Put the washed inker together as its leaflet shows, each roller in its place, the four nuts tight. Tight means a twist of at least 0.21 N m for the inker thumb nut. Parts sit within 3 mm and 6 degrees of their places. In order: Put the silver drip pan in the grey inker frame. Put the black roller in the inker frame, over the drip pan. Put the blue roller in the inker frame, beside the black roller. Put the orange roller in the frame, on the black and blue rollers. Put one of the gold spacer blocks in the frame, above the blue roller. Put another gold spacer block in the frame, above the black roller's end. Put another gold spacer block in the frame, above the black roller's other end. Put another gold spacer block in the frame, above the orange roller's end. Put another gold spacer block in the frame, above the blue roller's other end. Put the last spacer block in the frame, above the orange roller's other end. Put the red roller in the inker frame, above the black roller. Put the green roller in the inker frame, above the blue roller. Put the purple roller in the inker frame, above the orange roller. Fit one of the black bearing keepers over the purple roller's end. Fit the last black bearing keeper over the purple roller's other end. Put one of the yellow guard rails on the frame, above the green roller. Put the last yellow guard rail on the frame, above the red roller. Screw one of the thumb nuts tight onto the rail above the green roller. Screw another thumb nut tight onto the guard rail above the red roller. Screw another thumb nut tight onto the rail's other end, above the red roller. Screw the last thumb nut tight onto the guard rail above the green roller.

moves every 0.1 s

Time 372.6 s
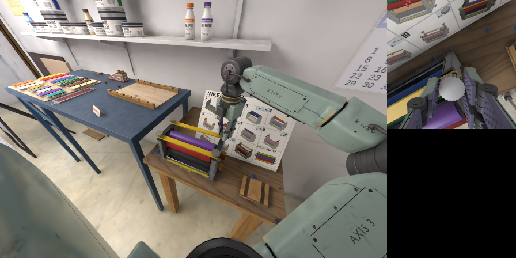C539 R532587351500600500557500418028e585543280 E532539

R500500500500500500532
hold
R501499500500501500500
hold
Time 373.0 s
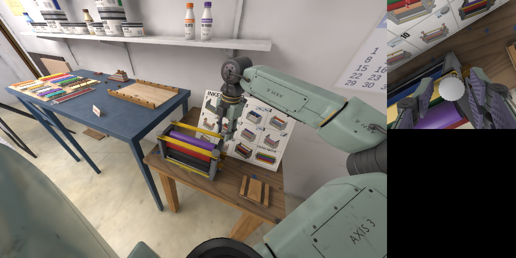C539 R532587351500600500556500417047e585543280 E532539

hold
hold
hold
hold
R500498500
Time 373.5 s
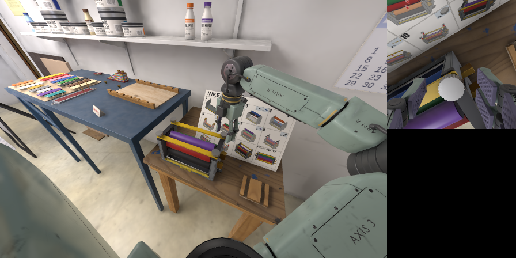C539 R532587351500600500556500417060e585543280 E532539

R500492500
R500484499
R503475498
R508470496
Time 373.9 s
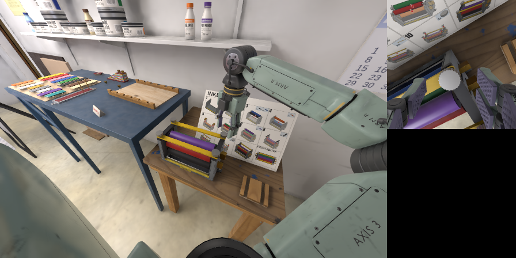C539 R533578351500600500556500417060e584540280 E532539

R517469492
R525470488
R528472487
R525476488
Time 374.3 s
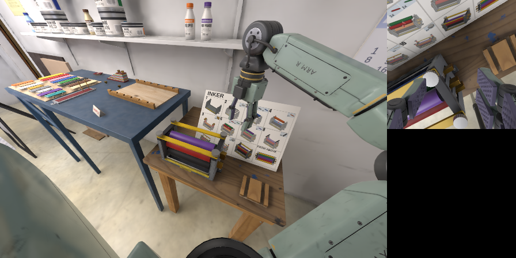C539 R543566346499600500556500417060e584536273 E532539

R519482491
R513489494
R507495498
hold
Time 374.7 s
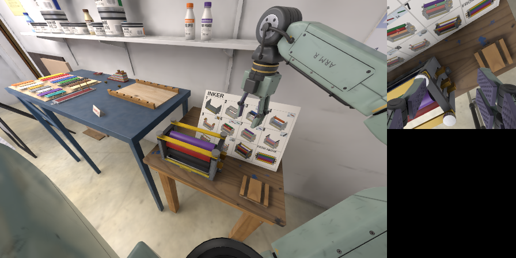C539 R548562344500600500556500417060e585535269 E532539

R500500500
hold
hold
hold
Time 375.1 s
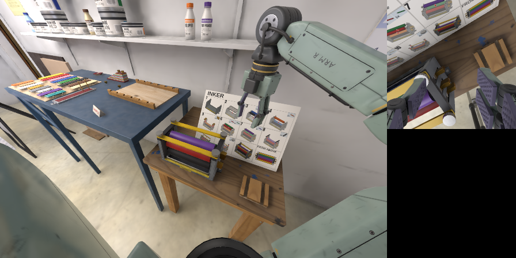C539 R548562344500600500556500417060e585535269 E532539

hold
hold
hold
hold
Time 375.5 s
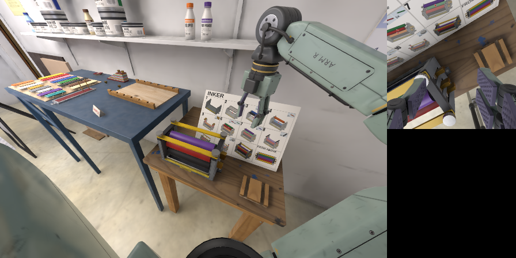C539 R548562344500600500556500417060e585535269 E532539

done
